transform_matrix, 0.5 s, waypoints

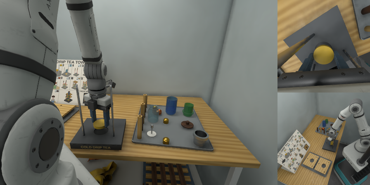R 343 241 74, 0 0 -100, 28 -96 0, 58. Base. Camera 67 -223 414, 69 62 -37, 67 -74 2
matrix: 0.959 0.283 -0.004 0.343 0.283 -0.959 -0.003 0.241 -0.004 0.001 -1.000 0.074; gripper: 0.058
base: 0.000 0.000 0.000

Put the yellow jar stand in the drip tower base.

matrix: 0.959 0.283 -0.003 0.343 0.283 -0.959 -0.002 0.241 -0.003 0.001 -1.000 0.065; gripper: 0.049
